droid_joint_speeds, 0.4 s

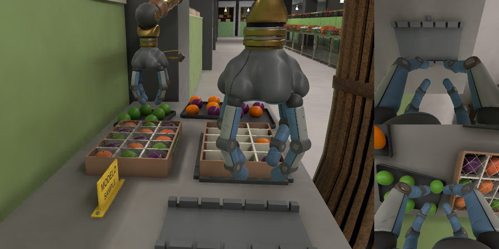R joints 45 62 -110 81 63 -68 19, 671 -236 934, 0 0 -100, 89 46 0, 48, tips 0 -34 179, 34 0 179, 0 34 179, -34 0 179. L joints 66 72 -116 82 75 -63 47, 638 502 979, -1 0 -100, -92 -40 1, 55, tips 0 37 179, 37 0 179, 0 -37 178, -37 0 179. Torso joints 637. Camera 891 965 1195, -27 -92 -28, -96 28 0

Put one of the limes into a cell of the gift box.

[-0.02, -0.04, 0.02, -0.06, -0.01, 0.00, 0.09, 0.76, 0.000, 0.000, 0.000, 0.000, 0.000, 0.000, 0.000, 0.000, 0.000, 0.000, 0.000, 0.000, 0.00, 0.00, 0.01, -0.02, 0.01, 0.00, -0.02, 0.72, 0.000, 0.000, 0.000, 0.000, 0.000, 0.000, 0.000, 0.000, 0.000, 0.000, 0.000, 0.000, 0.000]
